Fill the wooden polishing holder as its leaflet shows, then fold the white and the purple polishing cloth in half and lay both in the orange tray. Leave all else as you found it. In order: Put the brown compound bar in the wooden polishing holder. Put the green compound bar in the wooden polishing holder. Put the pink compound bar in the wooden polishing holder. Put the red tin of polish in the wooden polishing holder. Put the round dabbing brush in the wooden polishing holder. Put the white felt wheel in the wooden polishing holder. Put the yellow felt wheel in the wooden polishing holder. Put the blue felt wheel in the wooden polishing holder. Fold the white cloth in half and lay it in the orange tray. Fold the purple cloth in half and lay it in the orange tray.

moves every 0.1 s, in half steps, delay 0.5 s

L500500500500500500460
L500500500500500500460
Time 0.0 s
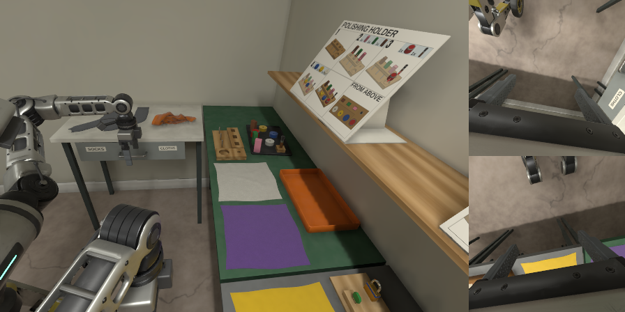C534 R471623300500600500485500599110e451579232 L409638444500600500485500599110e340587422

L500500500500500500463
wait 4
L502502501
L508506507499496497500e504514509
L514510515499492495500e506530517
L523516521497490493500e512542526
L531522523495486492500e521552531
L540524526495484492500e529558534
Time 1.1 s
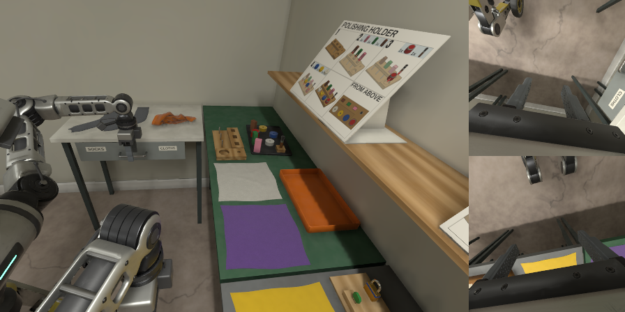C534 R471623300500600500485500599110e451579232 L409638444500600500485500599056e340587422

L552526526495482492500e539566535
L565528525495482492500e556566536
L575526519497482493500e569560532
L583520513499482495500e576558529
L591512508500482496500
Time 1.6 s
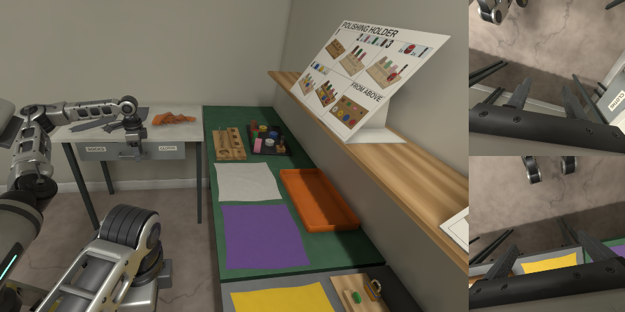C534 R471623300500600500485500599110e451579232 L414642449506600497476504597056e343596427

L595500501504482498500
L593492493505484499500
Re500500500 L592480487508484498500e592510499
L584472485508486498500e585496495
Re500500500 L574466486510488499500e573488490
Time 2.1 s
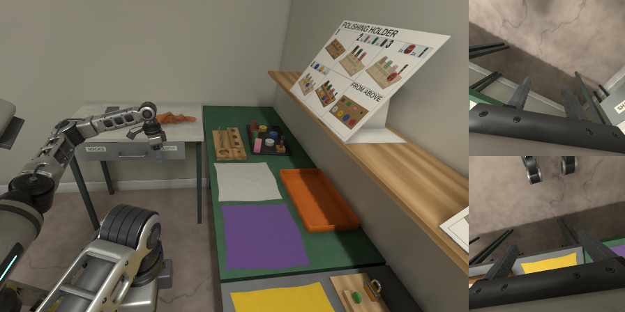C534 R471622300500600500485500599110e451579232 L434648454512599495460509591056e359613436

L560470485510490499500e561488488
L548470487508492498500e549488488
L534476490507494497500e536488491
L520486493504496498500
L507494497503498499500
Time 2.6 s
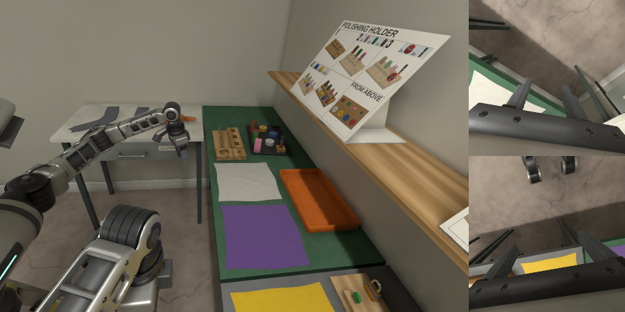C534 R471622300500600500485500599110e451579232 L459644452513599503447505585056e384618438

L501500498
hold
hold
hold
B500500504
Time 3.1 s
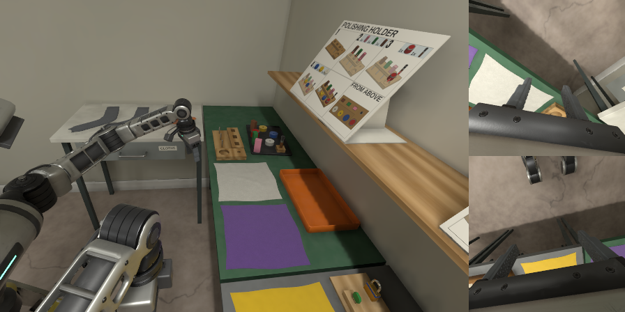C534 R471622300500600500485500599110e451579232 L468638449514599510442500581056e396615435

B500500513
B500500524
L499500502 B500500534
R499500502 B500500543
L499500502 B500500552
L497500501 B500500560
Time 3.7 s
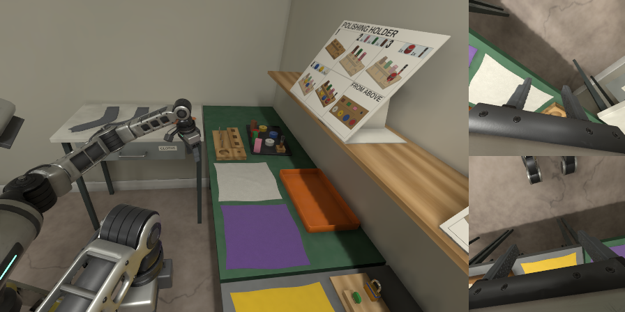C534 R471623301500600500485500599110e452579232 L468638449514598510441500581056e396615435

L497500501 B500500566
B500500571
R501500503 L499500502 B500500575
B500500578
B500500579
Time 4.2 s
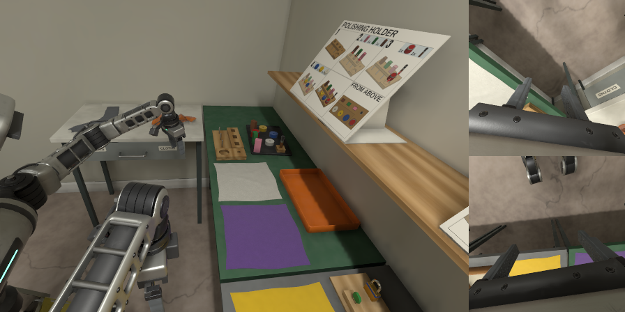C534 R471623315500600500471500596110e461579244 L447638462512598512431500572056e378615437

B500500578
B500500576
B500500573
B500500568
B500500561
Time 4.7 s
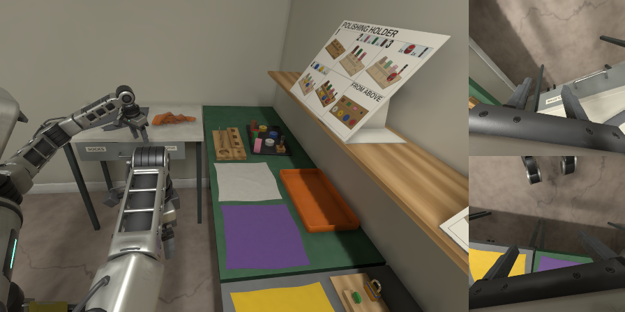C534 R465623342500600500446500584110e475579272 L401638477509598515414500551056e341615434

R501500498 B500500554
L503500499 B500500546
B500500537
B500500526
R501500498 L502500501 B500500516
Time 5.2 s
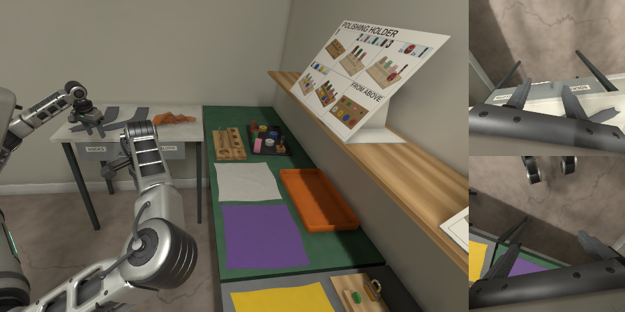C534 R451623368500600500425500566110e480579302 L352638479504598517403500524056e307615421

L504500500
B506500501
B515500499
B524500500
B533500500
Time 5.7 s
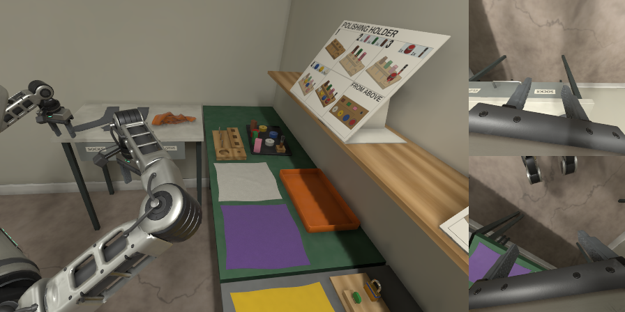C534 R440623380500600500415500553110e480579320 L325638474502598517400500508056e289615409

B542500500
B550500500
B556500500
B560500499
B564500499
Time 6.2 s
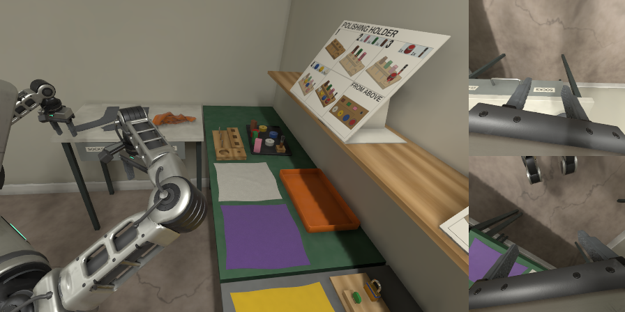C534 R443623385500600500414500552110e483579326 L327638478501598518400500507056e291615413

B567500500
B568500500
B568500500
B566500500
B563500500
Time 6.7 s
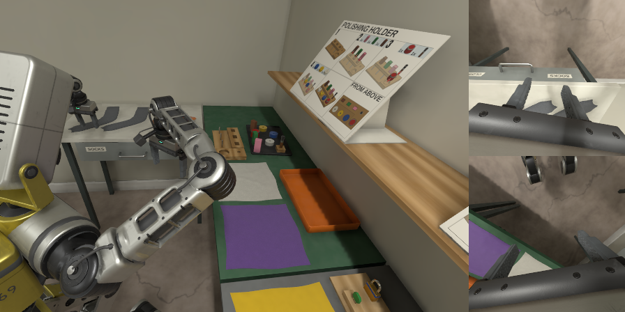C534 R457623409500600500415500552110e497579349 L341638502501598517400500507056e306615437

B559500499
B554500499
B547500500
B539500500
L498498499 B531500500
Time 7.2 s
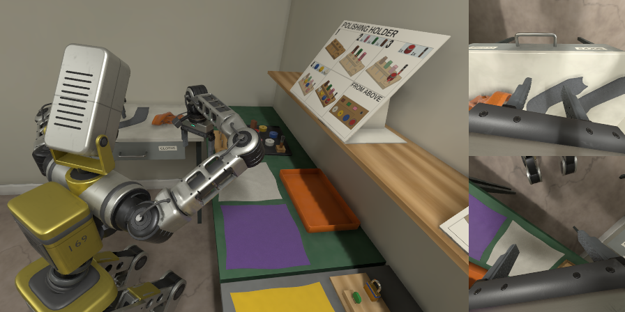C534 R476623440500600500415500552110e516579381 L361638533501598517400500507056e325615469

B522500500
B513500500
B504500498
B501500492
B502500481
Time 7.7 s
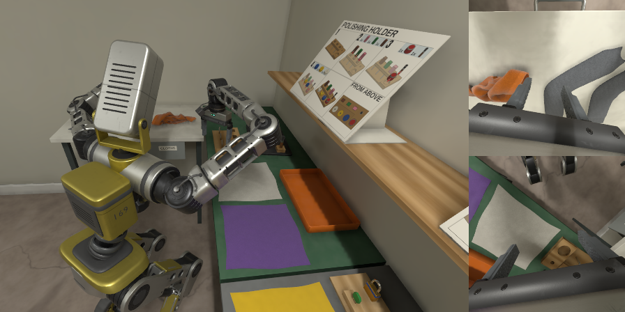C534 R491623464500600500415500552110e531579405 L375638558501598517400500508056e340615493

R503500499 B506500469
L504500500 B508500458
R503500499 L504500500 B509499449
B510499441
L502500501 B512499434
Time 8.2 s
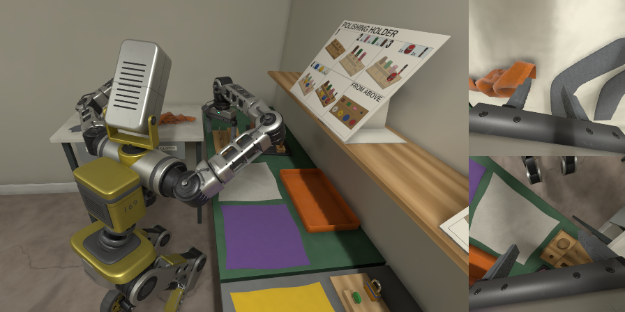C534 R495623469500600500415500553110e534579409 L380638563501598517400500508056e344615499

B513500428
B513499425
B513499423
R501500498 B513499422
B513499423
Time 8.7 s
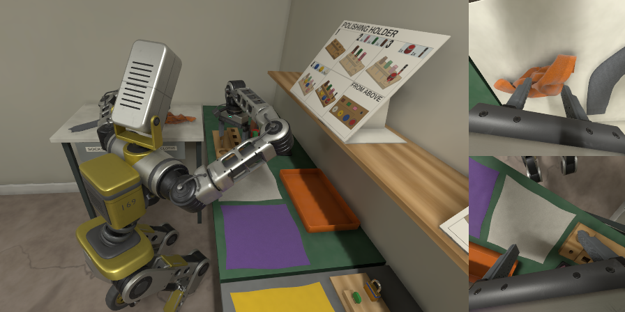C534 R509622459500600500425500566110e537579394 L412638572504598517403500525056e365615514

B513499427
B512499432
B511500437
B509500445
R499500502 B508500454
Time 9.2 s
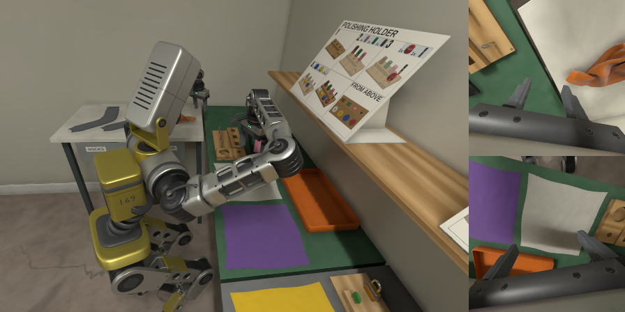C534 R528623438500600500447500585110e537579367 L467638574509598515414500551056e406615532

L497500501 B506499464
B504500475
B502500486
R498500503 L496500502
R499500502
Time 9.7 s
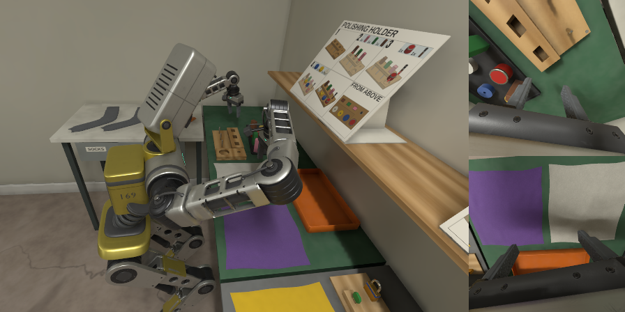C534 R539623416500600500470500595110e530579345 L514638563512599512430500571056e445615538

hold
hold
hold
L515506514
L535514528
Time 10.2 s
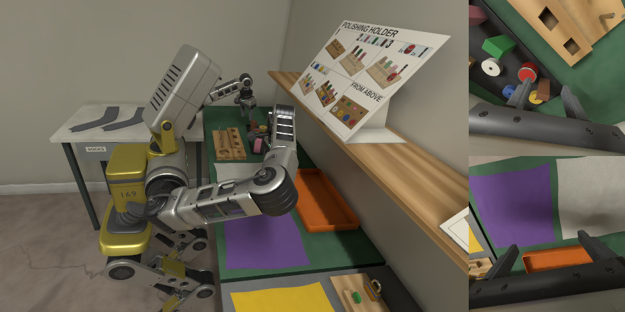C534 R541623408500600500478500598110e526579339 L528638557513598511436500577056e457615537

L553522541
L558528547
L544540536
L524550522
L512550512
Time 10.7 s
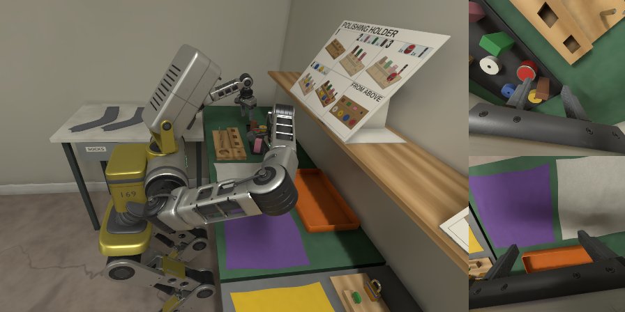C534 R541623408500600500478500598110e526579339 L530639559513598511436500577056e458615537

L506542506
L503524502
hold
hold
L500500500500500500470
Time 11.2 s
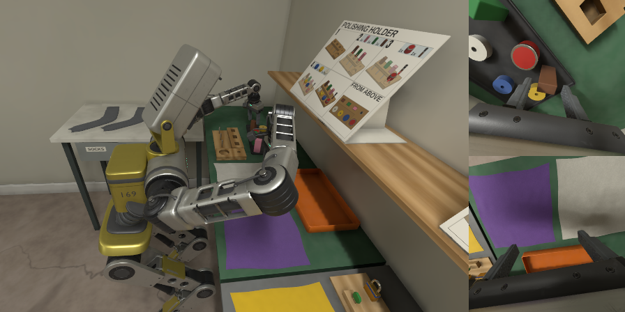C534 R541623409500600500478500598110e526579339 L541649568513599511436500577056e471615532

hold
hold
hold
hold
hold
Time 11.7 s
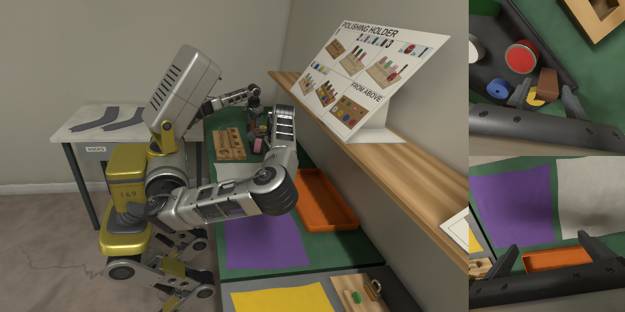C534 R541623408500600500478500598110e526579339 L541653568513598511436500577051e471618533

L498478499500500500490
L490456497500502500500
L472454488500512500500
L451466480500524500500
L437474474500534500500
L428476468500538500500
L426478467499538502500
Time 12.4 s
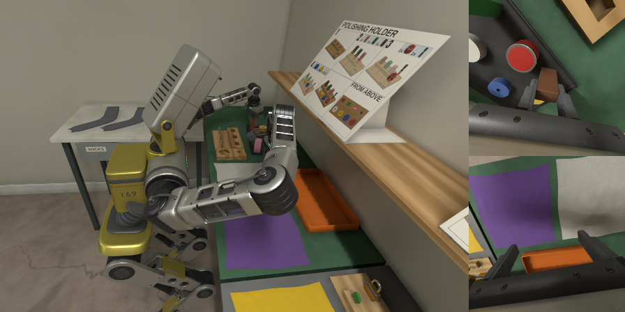C534 R541623409500600500478500598110e526579339 L541650568513598511436500577034e471617532

L430480470497538501500
L443486475497536501500
L454492479499532502500
L464506483499520502500
L469518486
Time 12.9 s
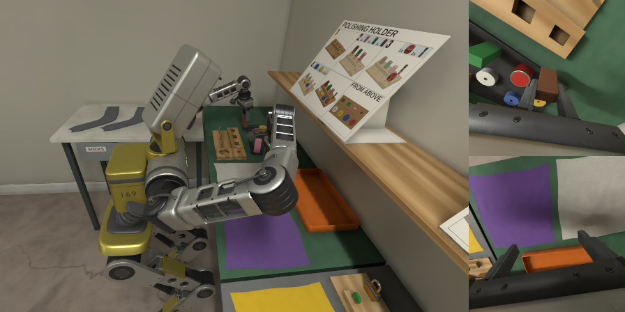C534 R541623409500600500478500598110e526579339 L526642561516598508459499591034e456617537

L481524493
L494522499
L500514500
hold
L500500500
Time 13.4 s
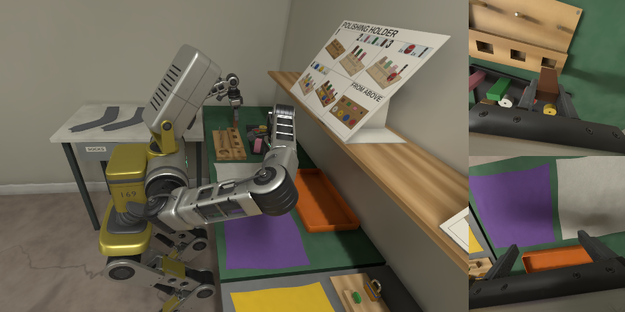C534 R541623408500600500478500598110e526579339 L512641555517599503484500599034e440617539

L500500500
hold
L500506500501502498500
L499510502
L499514502
L500516500500502500500
L500518500
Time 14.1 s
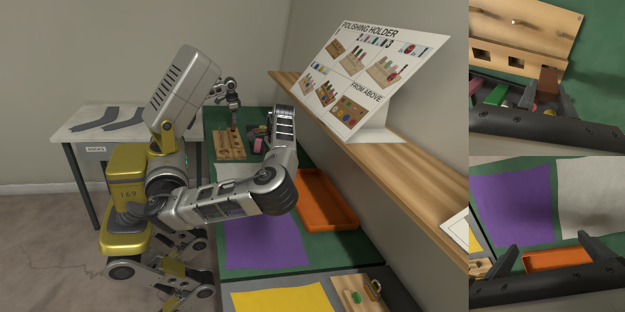C534 R541623409500600500478500598110e526579339 L511644555517599503483500599034e436617539

L500518500
L500518500
L500518500
L500512500
hold
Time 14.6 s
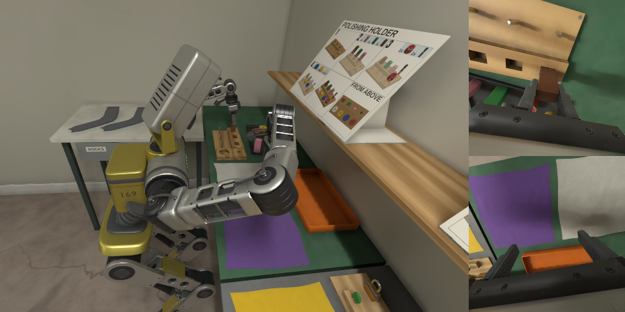C534 R541623409500600500478500598110e526579339 L511648555517598503485500599034e435617539

hold
L500502500500500500510
hold
hold
hold
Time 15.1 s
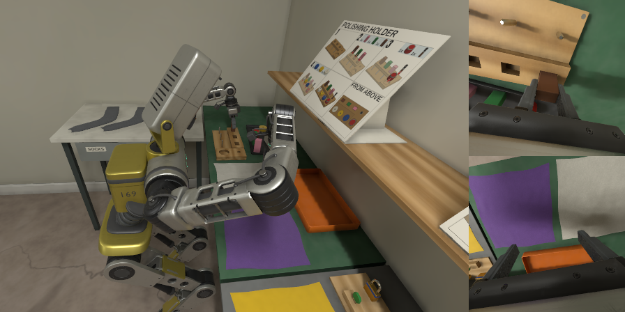C534 R541623408500600500478500598110e526579339 L511652555518598503485500599034e433617539

L500490500
L500472500
L505452496
L514438488
Re500500500 L534448471500498500504e546492502
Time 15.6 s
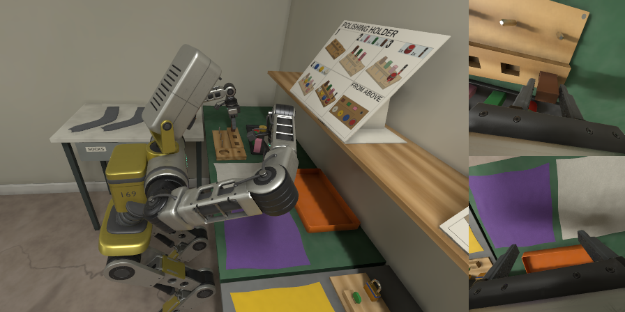C534 R541623408500600500478500598110e526579339 L511652555518598503485500599044e433617539

L555478451
L568498438500498500504
L572506434
L571506435500498500503
L565506441
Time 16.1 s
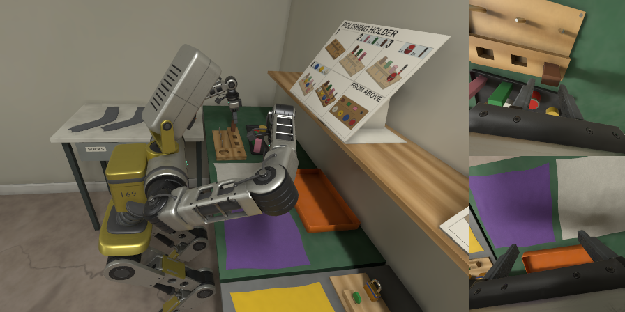C534 R541623409500600500478500598110e526579339 L513641553518598503485500599044e437617539

L555504451
L539502465
L522502478
hold
L501500498
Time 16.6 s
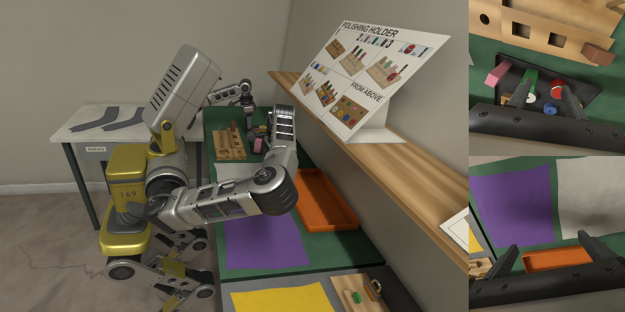C534 R541623408500600500478500598110e526579339 L531641537517598503483500599055e455617538

hold
hold
L502514501499498502500
L505530503
L507542504
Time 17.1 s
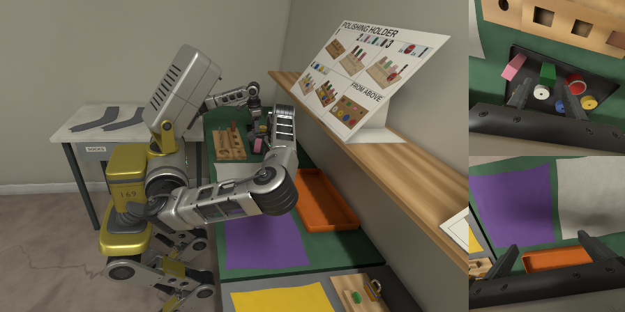C534 R541623409500600500478500598110e526579339 L539641530517598503483500599055e464617535

L505544503e491506504
L506538501
L504528500
L503518499
hold
hold
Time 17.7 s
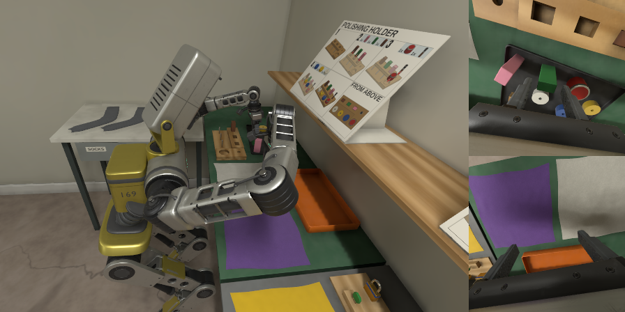C534 R541623409500600500478500598110e526579339 L540648531516599503482500598055e464619535

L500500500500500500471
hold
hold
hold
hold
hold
